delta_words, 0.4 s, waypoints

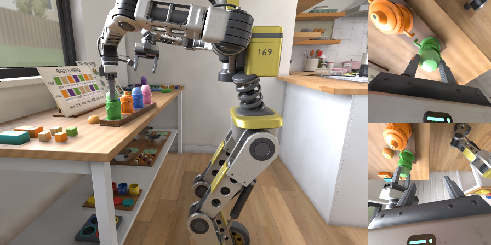R -176 30 1043, -6 81 -58, 99 13 9, 70. L -303 133 950, -2 100 0, 31 0 -95, 49. Base. Camera 1061, 0 26 97, 100 0 0

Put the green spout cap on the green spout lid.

R right 0 L down 7 away 1 tipaway 0 open 16
